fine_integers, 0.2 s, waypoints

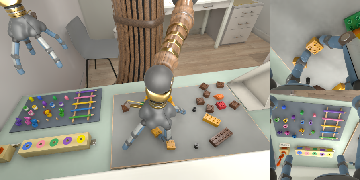R 586 -39 269, 0 0 -100, 0 100 0, 195, tips 0 -110 179, 109 0 179, 0 109 179, -109 0 179. L 529 504 41, 0 0 -100, -43 -90 0, 38, tips 0 28 179, 146 0 157, 0 -29 179, -146 0 157. Base. Camera 807 642 595, -55 -45 -71, -56 82 -9
58562,-3903,26926,-4,-31399,10,19540,0,-10959,17893,10937,2,17900,1,10939,17899,-10937,2,17900,52944,50397,4083,30617,-6896,11,3763,0,2788,17907,14607,2,15741,-45,-2935,17938,-14556,1,15737,0,0,0

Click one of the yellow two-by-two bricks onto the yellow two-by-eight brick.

58543,-3906,26924,-3,-31395,-5,19540,0,-10955,17894,10935,2,17900,0,10935,17900,-10936,2,17900,52966,50431,3992,30625,-6910,41,2825,0,2288,17907,14551,2,15808,-45,-2335,17938,-14563,1,15729,0,-11,-1
